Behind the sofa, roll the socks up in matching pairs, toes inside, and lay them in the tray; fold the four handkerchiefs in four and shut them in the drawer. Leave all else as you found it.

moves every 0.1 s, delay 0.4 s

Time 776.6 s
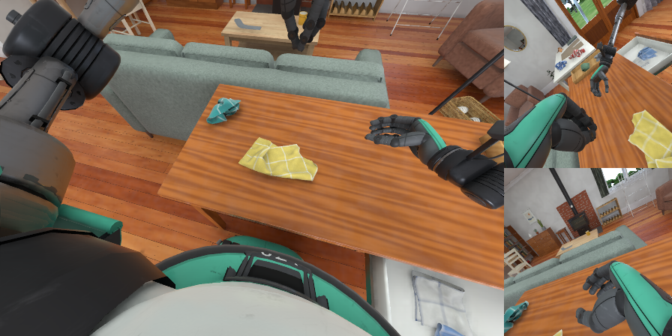C561 R577588324424543549554500584032t515523624i521570625m504570625r487571621l472573609e625546202 L523546346509600498404509525000t515458624i522449626m504449625r487449621l472447609e433534316 E515554

hold
hold
hold
L503516496500505500500t501498499i499502499m500499500r500499500l500499500
L506533491500509501500t501505500i500493501m500493501r500493501l499493501
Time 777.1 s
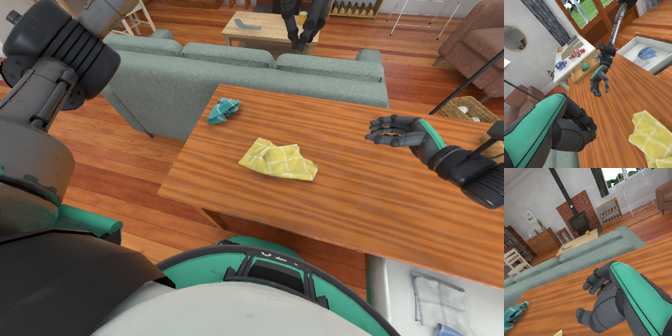C561 R577589324424543549554500584032t515523624i521570625m504570625r487571621l472573609e625546202 L523546346509600498404509525000t515458624i522449626m504449625r487449621l472447609e432534315 E515554

L507541490501511501500t500513500i500487500m500486500r500490500l500488500
L507540491501512501500t500516501i500485501m500488500r500486500l500485500
L506541491501512501500t500512500i500487500m500488500r500491499
L506541491501512501500i500494499r500492500l501493500e507514499
L506540492500511501500
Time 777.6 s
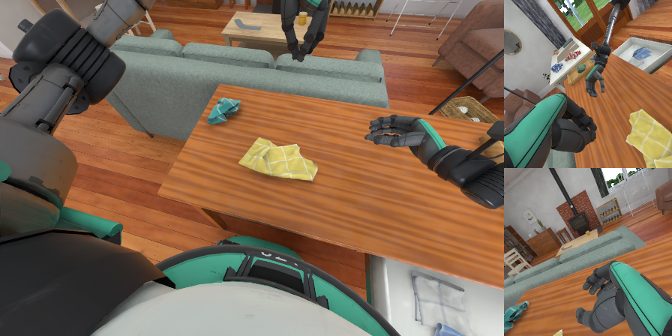C561 R577589324424543549554500584032t515523624i521570625m504570625r487571621l472573609e625546202 L524552344508600497405508531000t515459624i521448626m504448625r487448622l472445609e433537315 E515554

L506540493500511501500
L506541493501512501500
L506541494501512501500r500499500
L506540495501511501500
L505540495501511501500
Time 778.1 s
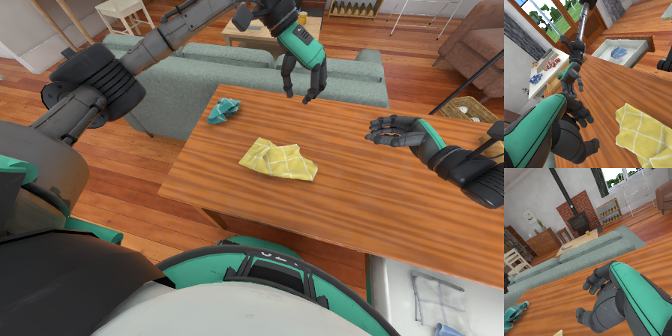C561 R577589324424543549554500584032t515523624i521570625m504570625r487571621l472573609e625546202 L527572340505600497413506549027t515474624i521432626m504432625r487433621l472430609e437546315 E515554

L505540496501511501500e515510497
L505541497501510501500e516509497
L505541497501510501500
L504539497501510500500
L503524498501506500500
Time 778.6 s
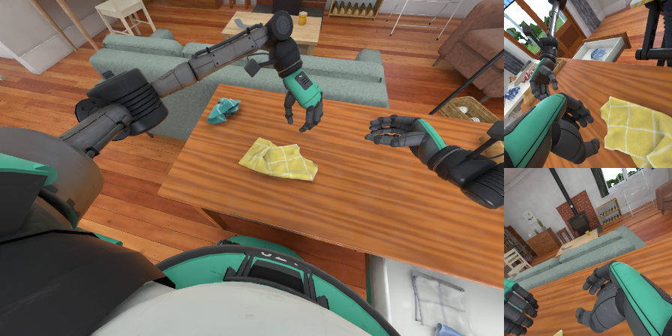C561 R577589324424543549554500584032t515523624i521570625m504570625r487571621l472573609e625546202 L531596337503600498427504568028t515474624i521432625m504431625r487431622l473429609e444555313 E515554

hold
hold
L499499500500500500500
hold
L500501500t500499500i500501500m500502500r500502500l500501500
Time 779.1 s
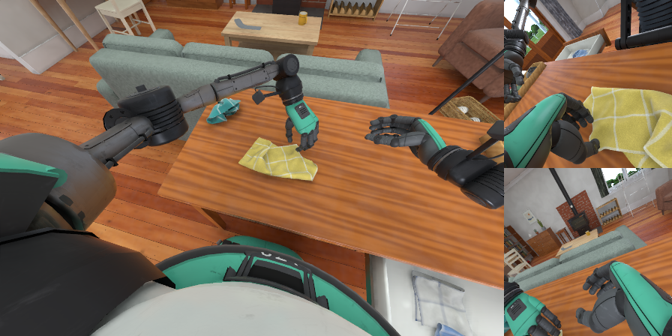C561 R577589324424543549554500584032t515523624i521570625m504570625r487571621l472573609e625546202 L533616335501600498439502580028t515475624i521432625m504431625r487431622l473429609e453560311 E515554

L500510499t500495499i500502499m500502499
L499518499t500499500i500501500m500502500
L499514499t500495499i500502500m500501500
Lt501489497i499505499m500503499
Lt500501500i500500501m499500500
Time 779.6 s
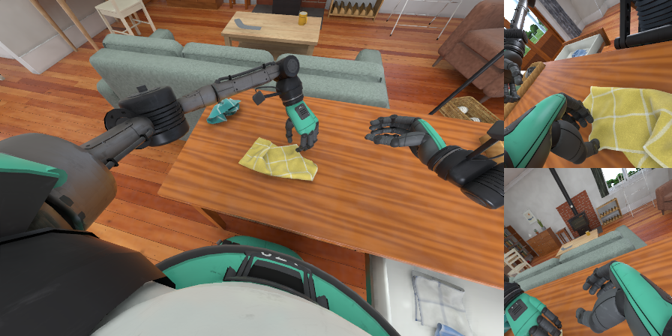C561 R577589324424543549554500584032t515523624i521570625m504570625r487571621l472573609e625546202 L533616335501600499439502580028t515474624i521432625m504431625r487431621l473429609e453560311 E515554

Lt500505501m500499500
L500500500i500497501
L500501500
L500502500
L500502500
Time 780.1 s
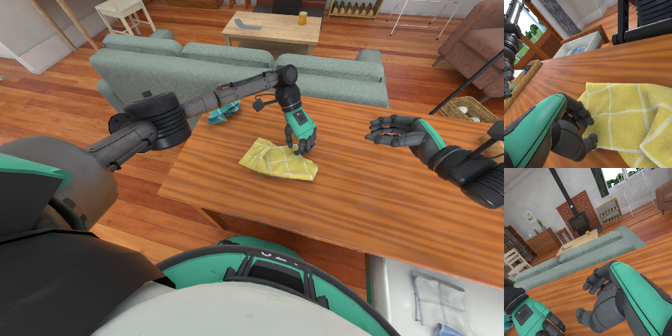C561 R577589324424543549554500584032t515523624i521570625m504570625r487571621l472573609e625546202 L532621335501600498440502580015t516466622i521436624m504435625r487433621l473430609e454562310 E515554

L500502500
L500502500
L500502500
hold
hold
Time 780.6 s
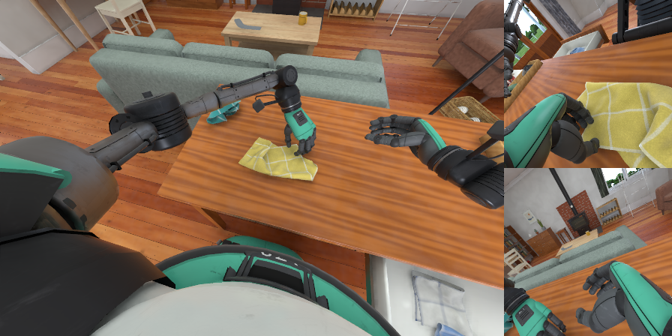C561 R577589324424543549554500584032t515523624i521570625m504570625r487571621l472573609e625546202 L532622335501600498439502580025t515473624i521434625m504433625r487433621l473430609e454562310 E515554

hold
Lt500496500i500505500m500505500r500505500l500505500
L500501500
L500502500i500506500r500505500l500505500
L499503499t500497500i500506500m500505500r500505500l500506500
L499503500t500497500i500506500r500505500l500506500
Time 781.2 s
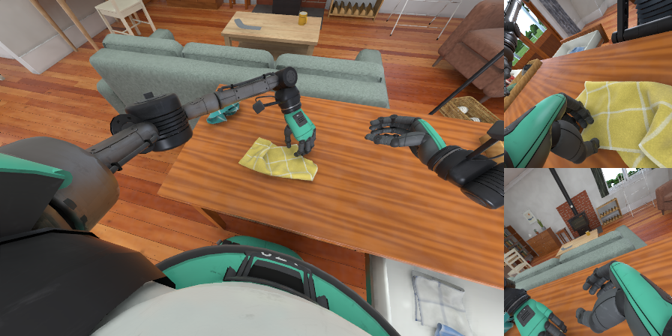C561 R577589324424543549554500584032t515523624i521570625m504570625r487571621l472573609e625546202 L532623335501600499439502580025t515473624i521434625m504433625r487433621l473430609e454563310 E515554

Lt500497500i500506499m500505500r500505500l500506500
Lt499497500i500506499m500505500r500505500l500506500
L499502501t499496500i500506500m500505500r500505500l500506500
L499502500m500505500r500505500l500506500
Lt500496500i500505500m500505500r500505500l500506500
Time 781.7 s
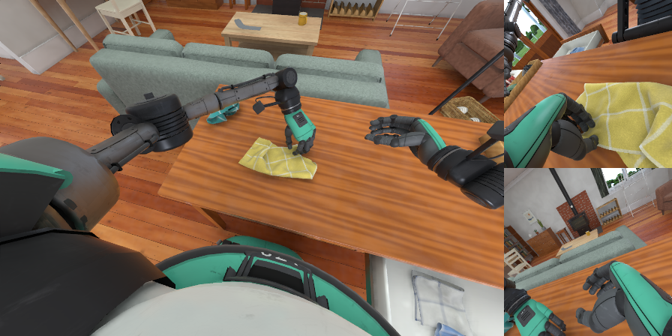C561 R577589324424543549554500584032t515523624i521570625m504570625r487571621l472573609e625546202 L533623335501600498439502580012t516468624i521442626m504441625r487442622l473440610e454563310 E515554

Lt500496500i500506498m500505500r500505500l500505499
Lt500496500m500505500r500505500
Lt500494500m500505500
Lt501494498m500501499
Lt502485495i499509497m500504497
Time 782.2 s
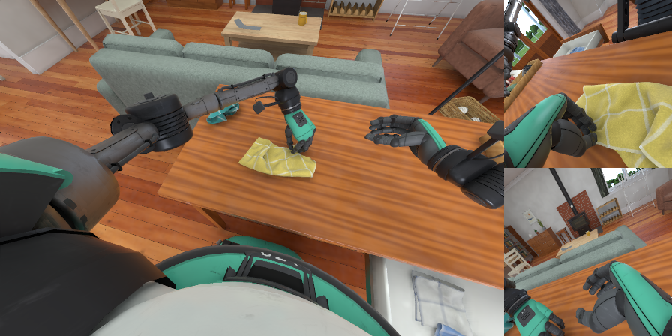C561 R577589324424543549554500584032t515523624i521570625m504570625r487571621l472573609e625546202 L533623335501600498439502580001t515464624i521448626m504448625r487448622l472448610e454563310 E515554

Lt503477491i498514495m500507496
L499502500t503476490
Lt503477491i499514494
hold
hold
L500502500t502479491
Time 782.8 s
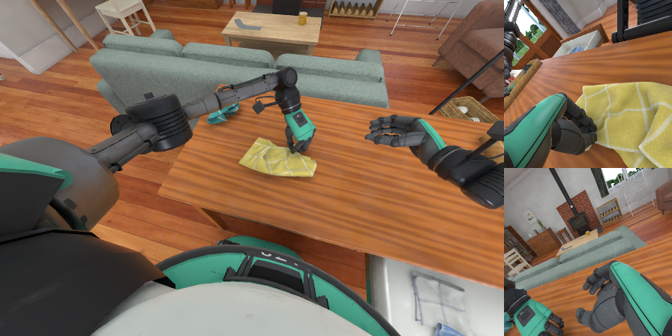C561 R577589324424543549554500584032t515523624i521570625m504570625r487571621l472573609e625546202 L533623335501600499439502580000t515462625i521450626m504450625r487453622l472451609e454563310 E515554

hold
hold
hold
hold
hold
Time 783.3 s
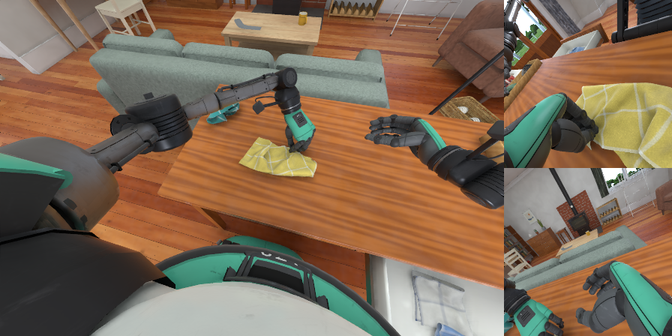C561 R577589324424543549554500584032t515523624i521570625m504570625r487571621l472573609e625546202 L533623335501600499439502580000t515456623i524455624m503451625r487453622l472451609e454563310 E515554

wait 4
L499496500t503484493i496508496
L499491499500499500500
L499488499
L499487499500499500500t502486494
L499487499500499500500
L499487499
L499487499499499500500
L499488499499498500500
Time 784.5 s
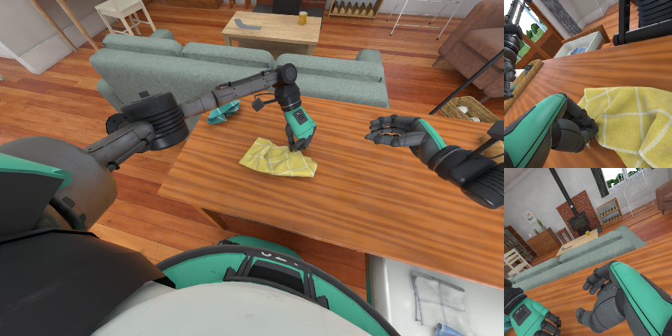C561 R577589324424543549554500584032t515523624i521570625m504570625r487571621l472573609e625546202 L532619335501600499439502579000t515455623i524454624m503451626r487453622l472451609e452562310 E515554

L499492499
hold
hold
hold
hold
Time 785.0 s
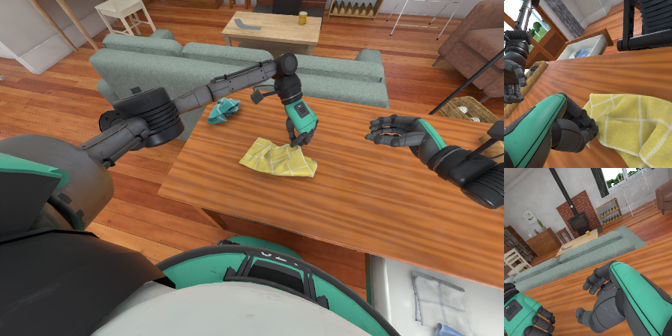C561 R577589324424543549554500584032t515523624i521570625m504570625r487571621l472573609e625546202 L532613334501600498437502577000t514455623i524454624m503451626r487453622l472451609e450560311 E515554

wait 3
R502500499 L501496495500503500500
R504500499 L502493489501506500500
R505499499 L503491486501507500500
R505499498 L502492486500507500500
R505500498 L502493486499507500500
R505499499 L503494487500507500500i496508496
R505499499 L503496487500506500500
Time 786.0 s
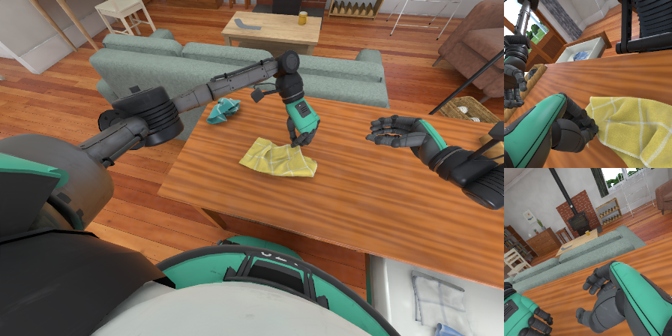C561 R578589323424543549554500584032t515523624i521570625m504570625r487571621l472573609e625545202 L532611332501600499440502580000t514455623i524454624m503451626r487453622l472451609e450560311 E515554

R505500498 L503497486500506500500
R505500498 L503498485500507500500i497510496e503498501
R505500499 L503499486500508500500
R506499499 L503500486500509500500
R506499499 L503501485499509500500
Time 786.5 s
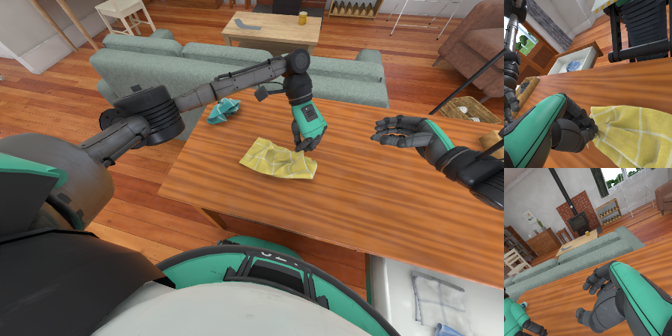C561 R581588323424543549554500584032t515523624i521570625m504570625r487571621l472573609e625543201 L533608326501600499449502586000t514455623i523453624m503451626r487453622l472451609e451560311 E515554

R505500498 L503501485499509500500
R505500498 L503501485500509500500
R505500498 L503501485500509500500
R505499498 L503501486500508500500
R503499499 L502501491
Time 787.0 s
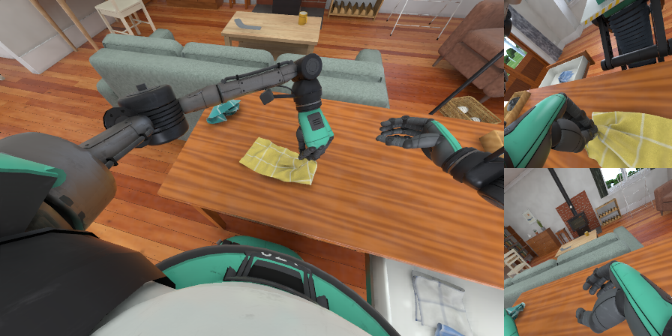C561 R584588322424543549554500584032t515523624i521570625m504570625r487571621l472573609e626541201 L535608317501600498464502593000t514455623i522453625m503451626r487453622l472451609e453560311 E515554

R501500500 L501500497
L500500500500500500500
hold
L498500500500501500500
L492500494500502500500
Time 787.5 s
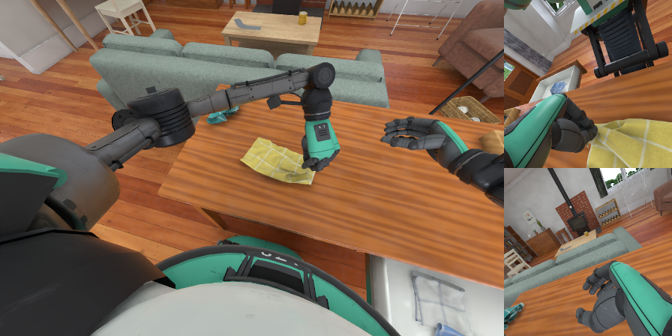C561 R587589321424543549554500584032t515523624i521570625m504570625r487571621l472573609e626539200 L537608310501600498477502597000t513455623i522453625m503451626r487453622l472451609e456560310 E515554

L486500488500503500500
L485500486500504500500
L487500488500504500500
L491501489500504501500
L494502491500504501500
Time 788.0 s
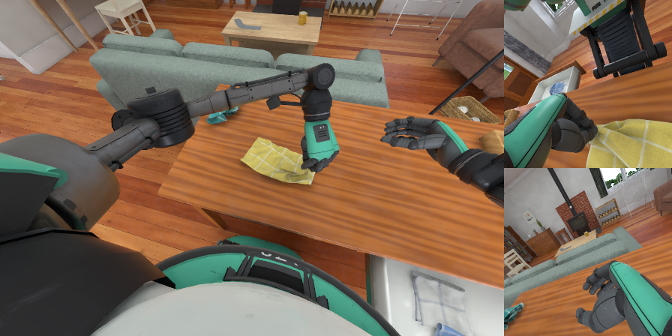C561 R587589321424543549554500584032t515523624i521570625m504570625r487571621l472573609e626539200 L536608310501600498478502598000t513455623i522453625m503451626r487453622l472451609e455561310 E515554

L496502493499504500500
L497502495499504500500e499498501
L498503497500504500500
L500503500500504500500
L504505501500504500500
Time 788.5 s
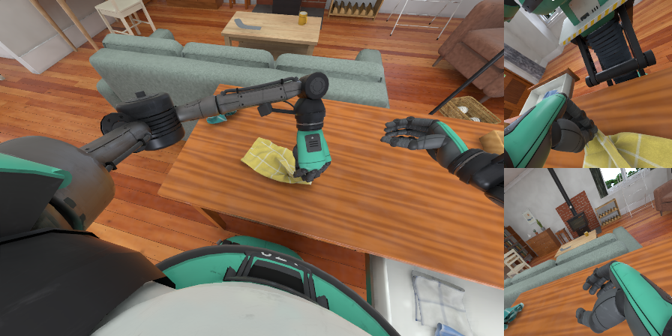C561 R587589321424543549554500584032t515523624i521570625m504570625r487571621l472573609e626539200 L530609303500600499485501599000t513455623i522453625m503451626r487453622l472451609e450562310 E515554

L508505502500504500500
L510504504500503500500
L509502506500502500500
L508501507
L508501508501501500500
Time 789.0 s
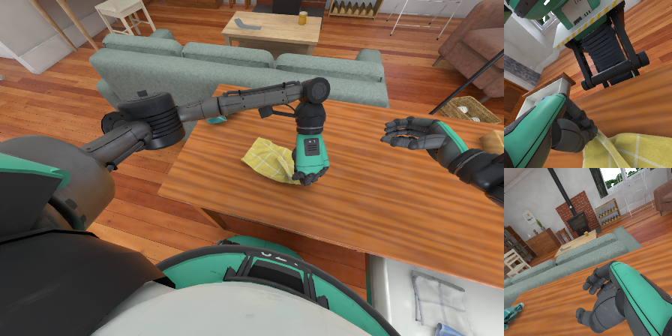C561 R587588321424543549554500584032t515523624i521570625m504570625r487571621l472573609e626539200 L529610302500600498492502600000t513455623i522453625m503450626r487453622l472451609e451562310 E515554

L508501509501502500500
L508500509
L508500510500501500500
L507501510500501499500
L507501510500502499500
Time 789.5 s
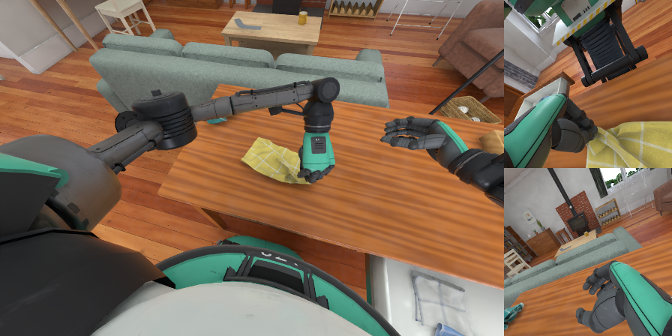C561 R587588321424543549554500584032t515523624i521570625m504570625r487571621l472573609e626539200 L534612305500600498496502600000t513455623i522453624m503450626r487453622l472451609e458561310 E515554

L506501509
L506502509501501500500
L505503509501501500500
L506504509501501500500
L505505509501501500500
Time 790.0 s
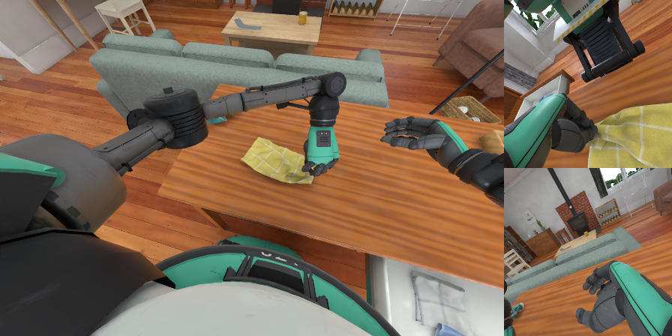C561 R587588321424543549554500584032t515523624i521570625m504570625r487571621l472573609e626539200 L538613311500600498499502600000t513455623i522453624m503450626r487453622l472451609e465560309 E515554

L505506508501501500500e512494498
L504506509501501500500e513492499
L505506509501502500500e513492497
L504507508e513495497
L502504505
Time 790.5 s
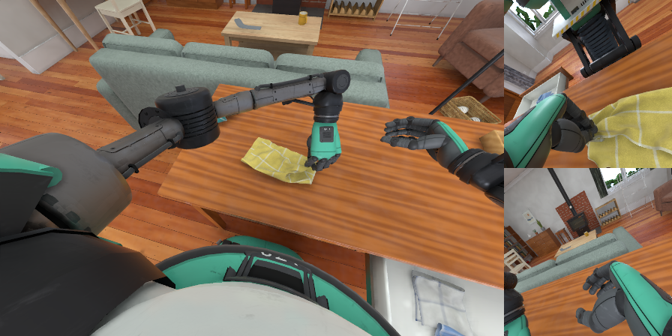C561 R587588321424543549554500584032t515523624i521570625m504570625r487571621l472573609e626539200 L541615315500600499501501600000t513455623i522453624m503450626r487453622l472451609e471558308 E515554

hold
hold
hold
R498500500 L493488498500496500500
R497500500 L486475496499493500500
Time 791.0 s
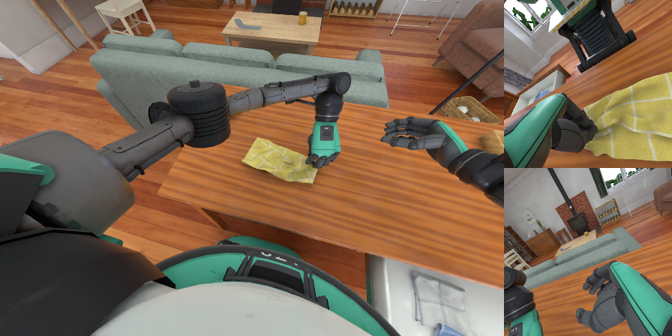C561 R587589321424543549554500584032t515523624i521570625m504570625r487571621l472573609e626539200 L543618319500600500503500600000t513455623i522453624m503450626r487453622l472451609e477555306 E515554

R495499501500501500500 L482470497499491499500
R494499501 L483470497498491499500
R495499500500501500500 L484471497498491500500e472493509
R495500500 L485472498498491501500e475491507
R496500500501501501500 L486473499498491500500
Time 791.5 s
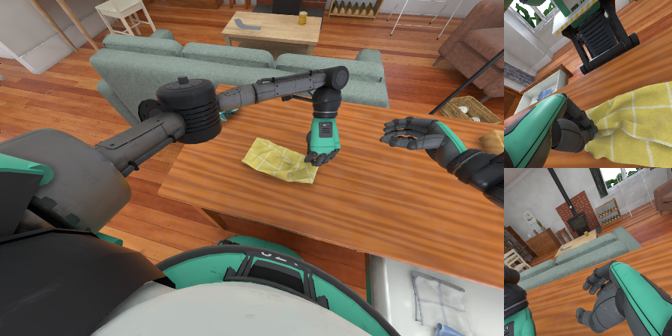C561 R586589321424543549554500584032t515523624i521570625m504570625r487571621l472573609e625539200 L540613319500600500498500600000t513455623i522453624m503450626r487453622l472451609e470555309 E515554

R496499501 L487473500499491500500
R495500500500502500500 L487473502499490500500
R495499500 L488473503498489500500
R495499499500502500500 L488474503498487500500
R496499499500502500500 L489475504499485499500
